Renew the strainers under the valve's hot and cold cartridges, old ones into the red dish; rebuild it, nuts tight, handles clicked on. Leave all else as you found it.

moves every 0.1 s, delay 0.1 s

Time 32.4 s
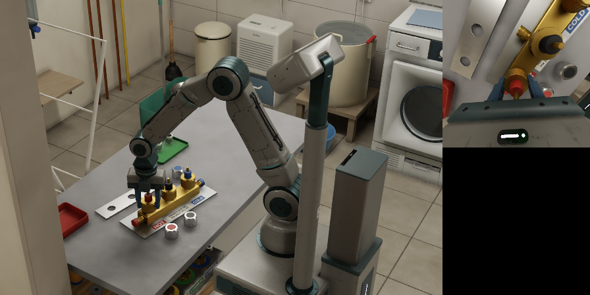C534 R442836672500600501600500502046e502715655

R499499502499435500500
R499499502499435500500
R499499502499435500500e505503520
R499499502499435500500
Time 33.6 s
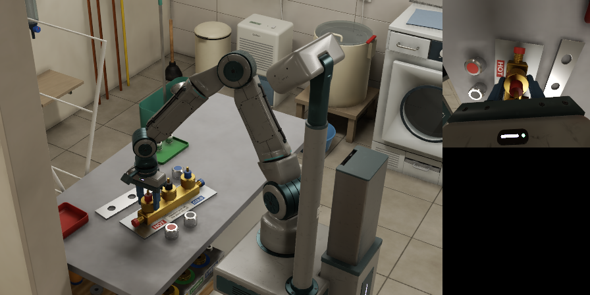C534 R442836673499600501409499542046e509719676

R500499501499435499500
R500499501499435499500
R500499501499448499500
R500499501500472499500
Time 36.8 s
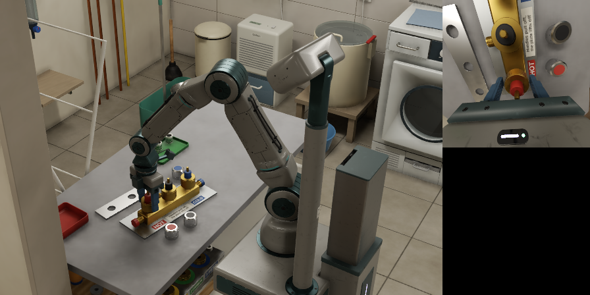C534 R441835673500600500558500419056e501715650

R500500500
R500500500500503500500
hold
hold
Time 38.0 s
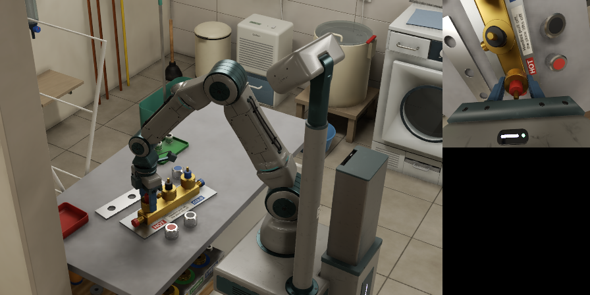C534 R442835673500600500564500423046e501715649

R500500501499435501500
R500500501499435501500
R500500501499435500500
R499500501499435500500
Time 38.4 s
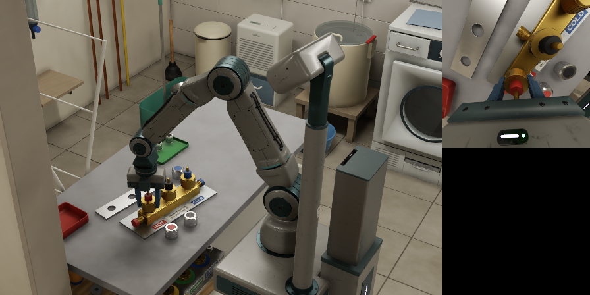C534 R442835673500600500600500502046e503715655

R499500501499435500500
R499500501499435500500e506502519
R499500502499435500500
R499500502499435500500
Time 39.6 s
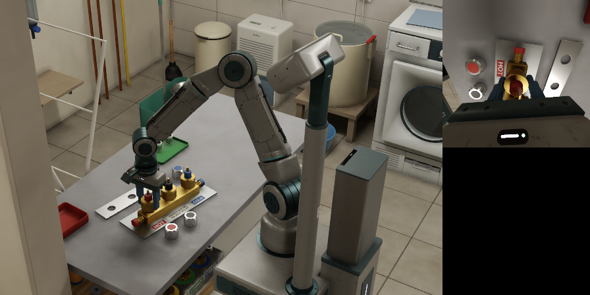C534 R442835673499600501414499551046e509719676

R500500501499435499500
R500500501499435498500
R500500501499448498500
R500500501500472499500
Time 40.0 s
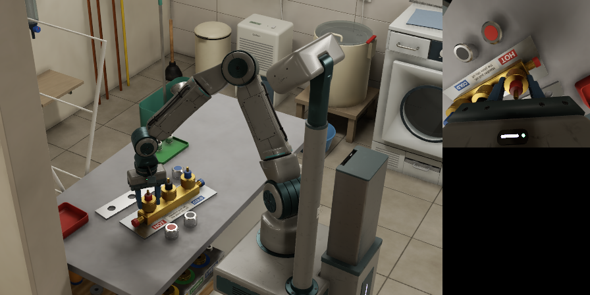C534 R441835673499600500410499455046e512723685

R500500501500492499500
hold
hold
R500500501500504499510
R500500501500511499500
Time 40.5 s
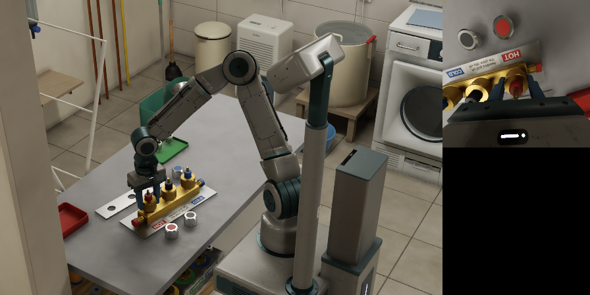C534 R441835673499600500418499443046e512725688

R500500501500528499500e497496492
R500500500500544499500
R501500499500557500500
R500500499501562500500
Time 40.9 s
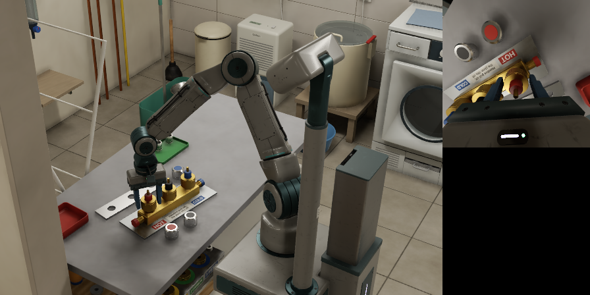C534 R441835673500600500403500474056e511723685

R501500499501564500500
R500499500500564500500
R500499500500565500500
R500499500500565500500
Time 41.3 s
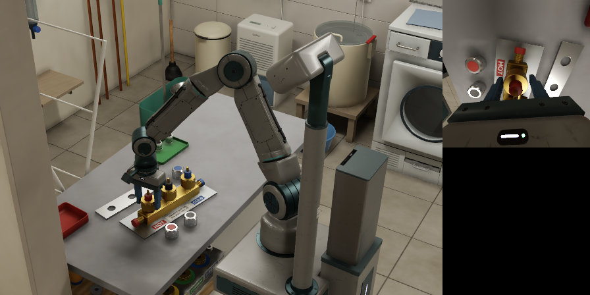C534 R442835673500600500418500558056e509719675

R500500500500564500500
R500500500500564499500
R500500500500564499500
R500500500500565500500e496497486
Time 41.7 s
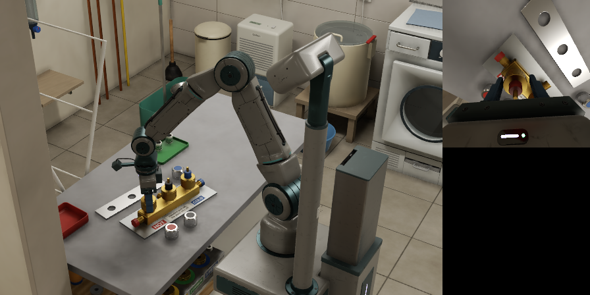C534 R442835673500600500494500600056e507716667

R500500500501565500500
R500500500500564500500
R499500499500564499500
R501500499500564499500
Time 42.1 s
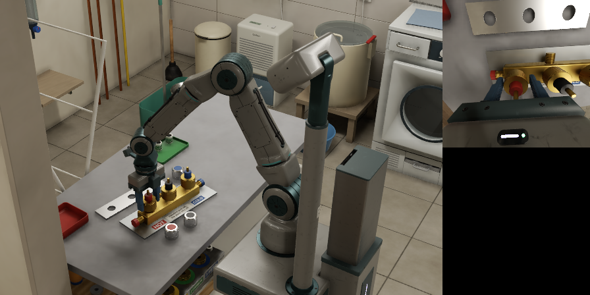C534 R441835673500600500575500567056e505715661

R501500500500565500500
R500500500501565500500
R500500500501564499500
R499500500500564499500
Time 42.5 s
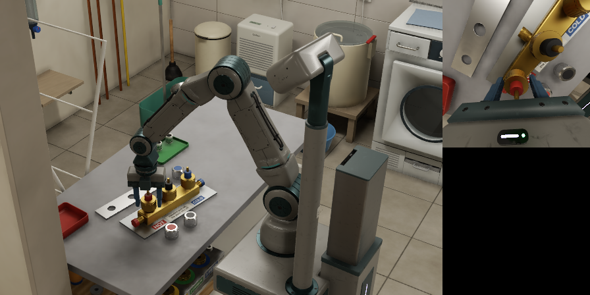C534 R442835673500600500598500483056e503715654

R500500500500564500500
R500500500500561500500
R500500499500540500500
R500500500
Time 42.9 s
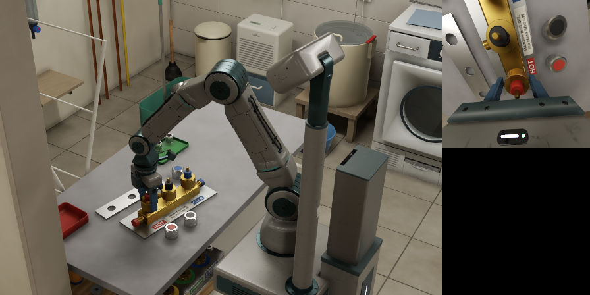C534 R441835673500600500550500413056e501715649

hold
hold
hold
R500500500500500500460
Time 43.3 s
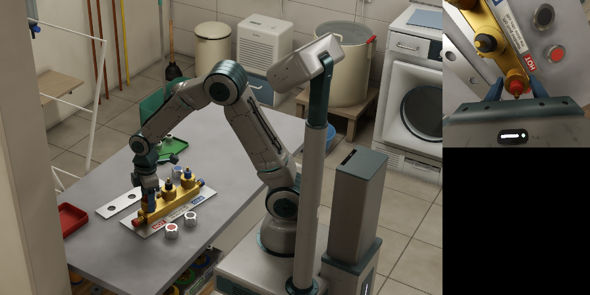C534 R441835673500600500537500407056e501715648

R500500500500500500460
R500500501500500500460
R500500501500500500490
R500500501500487500490
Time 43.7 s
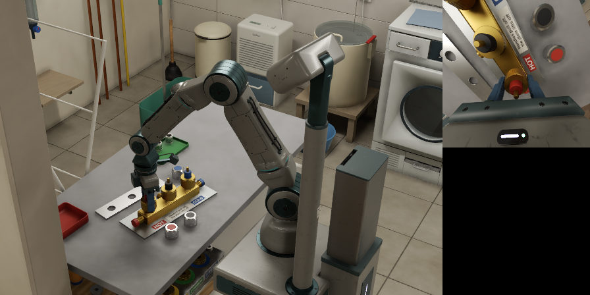C534 R441835673500600500537500407046e501715648

R500500501500463500490e503500511
R500500501500444500500
R500500501500436500500
R500500501500435501500
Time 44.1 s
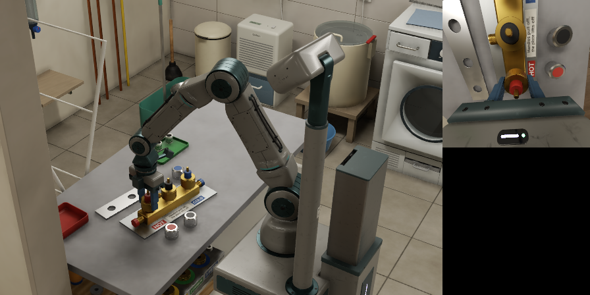C534 R442835673500600500579500439046e502715651

R500500501500435501500
R500500501499435501500
R499500501499435501500
R499500502499435501500e506502518
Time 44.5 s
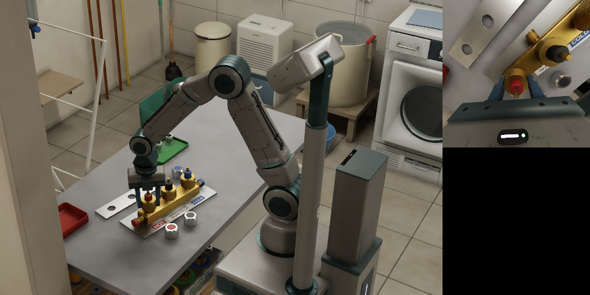C534 R442835673500600500597500524046e504715656

R499500502499435501500
R499500502499435501500
R499500501499435500500
R499500501499435500500
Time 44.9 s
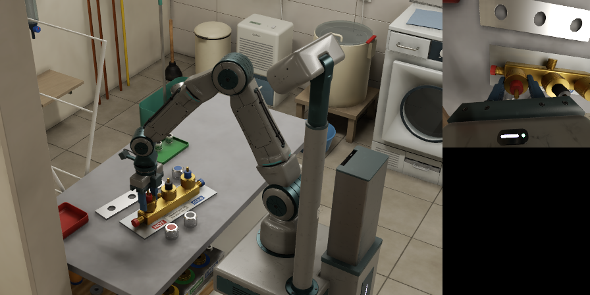C534 R442835673500600501541499591046e506715662

R499500501499435500500e505504521
R499500501499435500500
R499500501499435500500
R499500501499435500500
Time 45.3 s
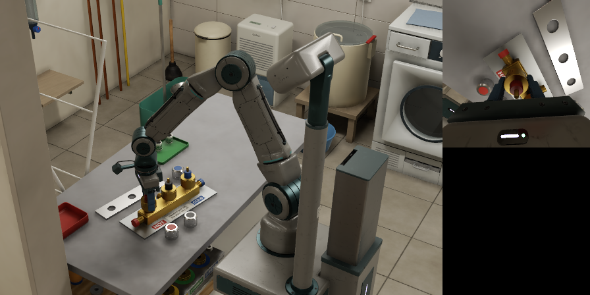C534 R442834673500600501465499594046e508717669

R499500501499435499500
R499500501499435499500
R500500501499435499500e506512528
R500500501499435499500
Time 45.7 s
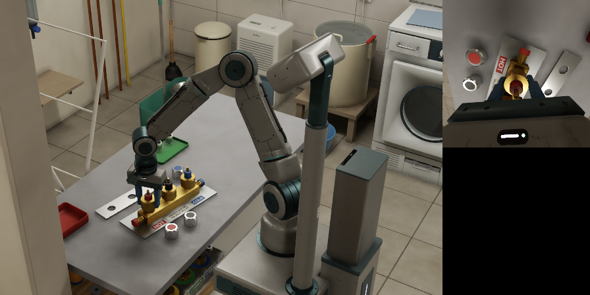C534 R442834673499600501402499520046e510719677

R500500501499435498500
R500500501499449498500
R500500501499473498500
R500500501500492499500
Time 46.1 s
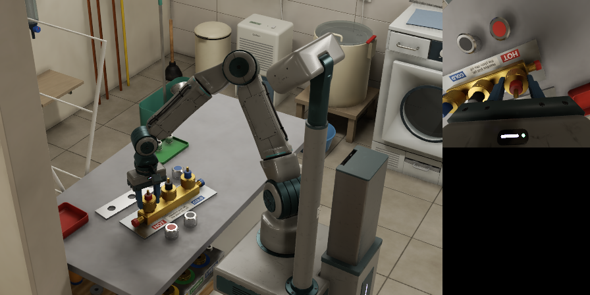C534 R441834673499600500416499446046e512724687

R500500501500499499500
hold
R500500501500501499510
R500500501500504499500
R500500501500511499500
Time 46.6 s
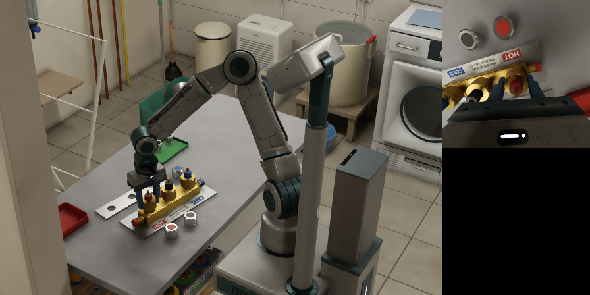C534 R441834673499600500418499443046e512725688

R500500501500528499500
R500500501500545499500
R500500501500557499500
R500500500500563499500
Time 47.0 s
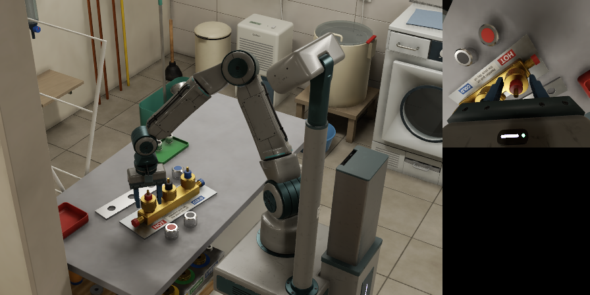C534 R441834673499600500401499484056e512722684

R500500499500565500500
R501500499500565500500
R501500500500564499500
R500499500500564499500e495495483
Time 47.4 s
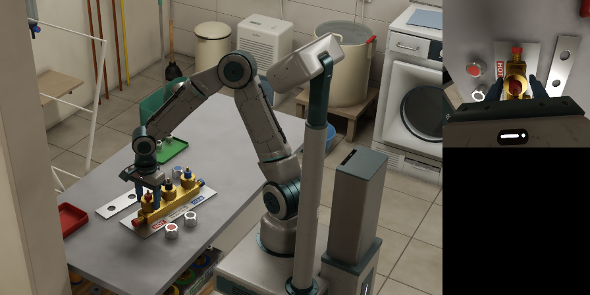C534 R442834673499600500426500567056e509718674

R499500500501564500500
R500500500501564500500
R501500499500564500500
R500499500500565500500
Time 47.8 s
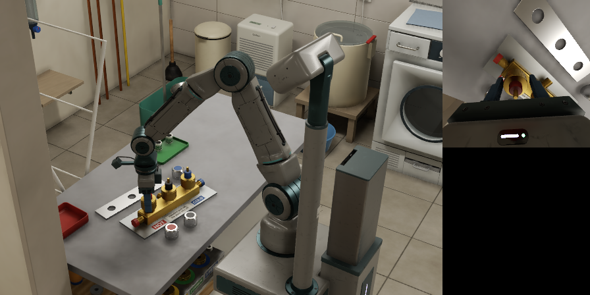C534 R441834673500600500505500600056e507716667

R500500500500565499500
R500500500500565499500
R500500500500564500500
R500500500501564500500
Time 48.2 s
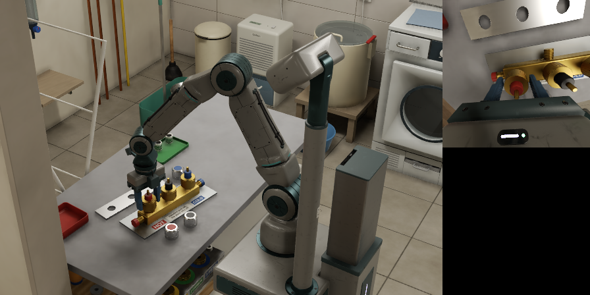C534 R441834673500600500582500558056e505715660

R500500500500564499500
R500500500500565499500
R500500500500565500500
R501500499501564500500e497499489
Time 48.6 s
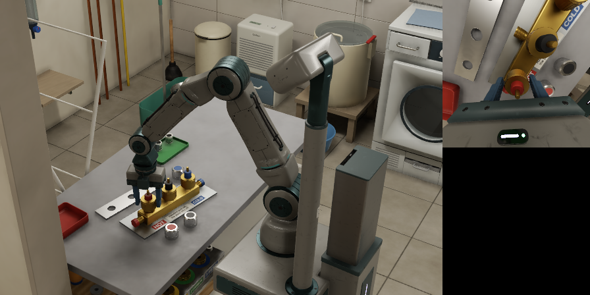C534 R441834673500600500596500472056e503715654

R500500499501564499500
R500500500500560499500
R500500500500540500500
hold
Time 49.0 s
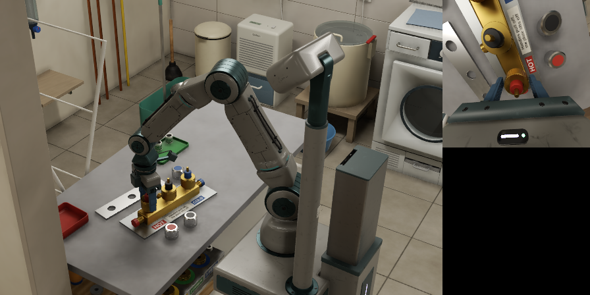C534 R441834673500600500542500409056e501714650

hold
R500500500500500500500
hold
hold
R500500500500499500460
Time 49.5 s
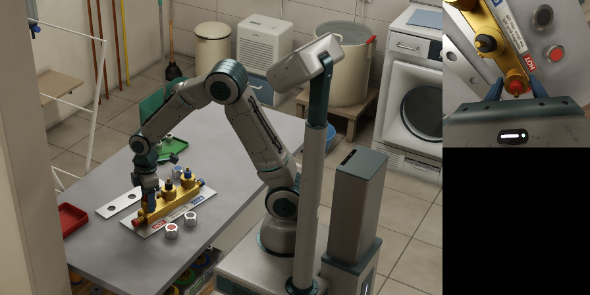C534 R442834673500600500536500407056e501714649

R500500500500500500460
R500500501500500500460
R500500501500500500490
R500500501500487500490
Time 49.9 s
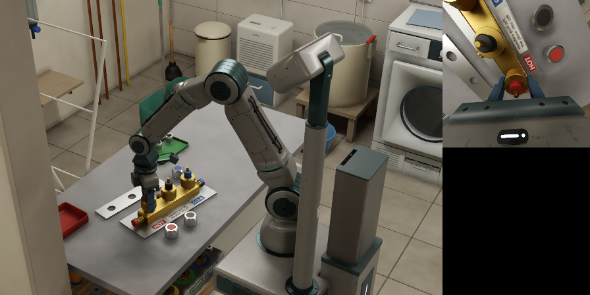C534 R442834673500600500536500407046e501714649

R500500501500465500490
R500500501500447500500
R500500501500440501500
R500500501500440501500
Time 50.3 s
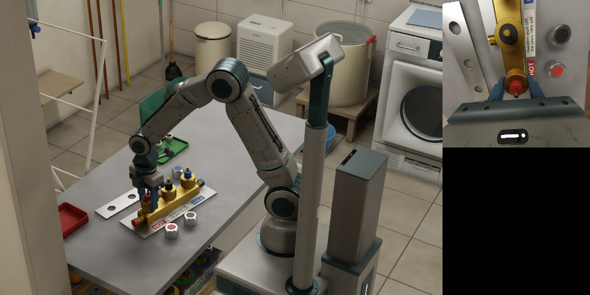C534 R442834673500600500577500437046e502714651

R500500501499440501500
R499500501499439500500
R499500501499439500500
R499500501499439501500
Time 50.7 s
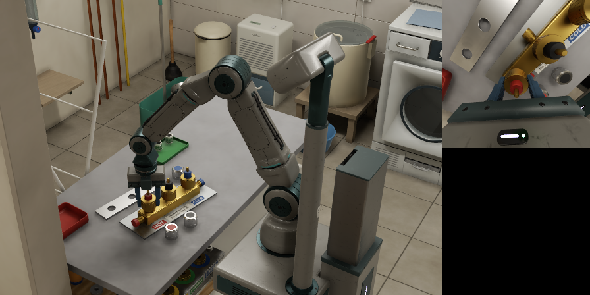C534 R442834673500600500599500516046e504714655

R499500501499440500500e506502517
R499500501499440500500
R499500501499439500500
R499500501499439500500
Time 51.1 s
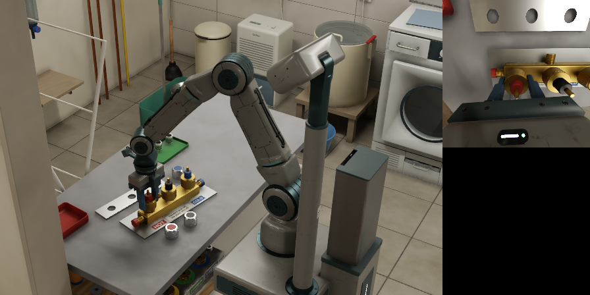C534 R442834673500600500563500578046e506715661

R499500501499439500500
R499500501499439500500
R499500501499439500500e505505521
R499500501499440500500
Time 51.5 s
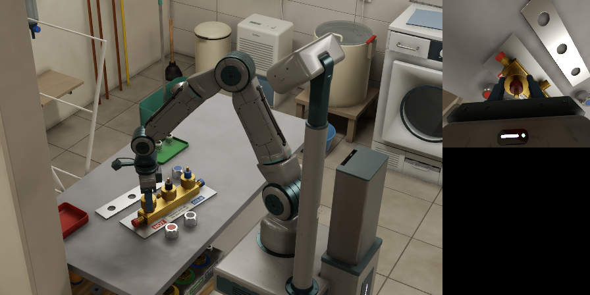C534 R442834673500600501473499596046e507716667

R500500501499440499500
R500500501499439499500
R500500501499439499500
R500500501499439499500
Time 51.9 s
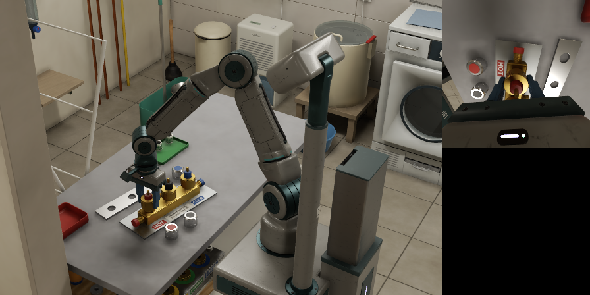C534 R442834673499600501410499544046e510718674

R500500501499440499500
R500499501499452499500e504511523
R500498501500474499500
R500497501
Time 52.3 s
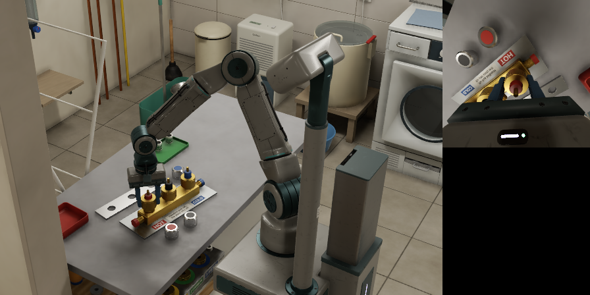C534 R441834673500600500404500473046e512722683

hold
hold
hold
hold
R500490500500511500500
